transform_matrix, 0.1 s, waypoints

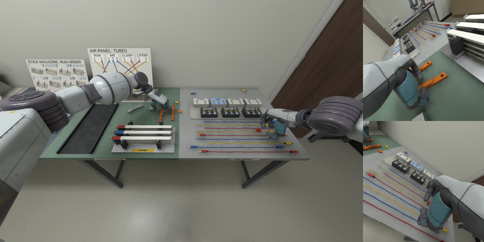R 548 -402 971, -1 0 -100, 100 1 -1, 11, tips 24 36 133, 26 80 135, 9 54 92. L 821 136 841, 0 -1 -100, 10 100 -1, 14, tips 24 -34 133, 26 -82 135, 9 -55 93. Base. Head 0 48. Camera 199 0 1433, 67 0 -74, 0 -100 0
right matrix: -0.006 1.000 -0.006 0.548 1.000 0.006 0.002 -0.402 0.002 -0.006 -1.000 0.971; gripper: 0.011; thumb: 0.024 0.036 0.133; index: 0.026 0.080 0.135; middle: 0.009 0.054 0.092
left matrix: -0.995 0.098 -0.003 0.821 0.098 0.995 -0.005 0.136 0.002 -0.005 -1.000 0.841; gripper: 0.014; thumb: 0.024 -0.034 0.133; index: 0.026 -0.082 0.135; middle: 0.009 -0.055 0.093
base: 0.000 0.000 0.000
head: -0.001 0.836

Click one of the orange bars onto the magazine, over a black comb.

right matrix: -0.006 1.000 -0.006 0.548 1.000 0.006 0.002 -0.401 0.002 -0.006 -1.000 0.971; thumb: 0.025 0.036 0.133
left matrix: -0.996 0.089 0.006 0.821 0.089 0.996 -0.005 0.135 -0.006 -0.004 -1.000 0.821; index: 0.025 -0.083 0.136; middle: 0.009 -0.055 0.092
base: 0.000 0.001 0.001
head: 0.000 0.835
